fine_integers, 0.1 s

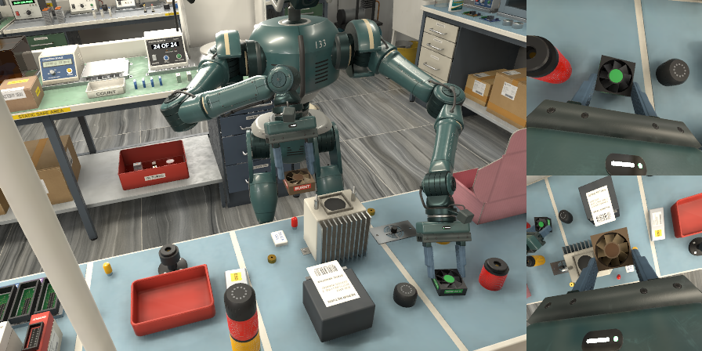R 543 -90 260, 41 5 -91, 11 -99 0, 59. L 688 243 26, 63 -7 -77, -11 -99 0, 59. Base. Camera 1288 -219 756, -83 6 -55, 11 99 -5
54287,-8970,25952,-30435,-1762,-6605,5913,68820,24279,2604,29219,-1656,10424,5922,0,0,0

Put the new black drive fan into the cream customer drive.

55728,-13537,24095,-30542,-1444,-6655,5332,68805,24343,2581,29232,-1650,10423,5333,11,3,-1
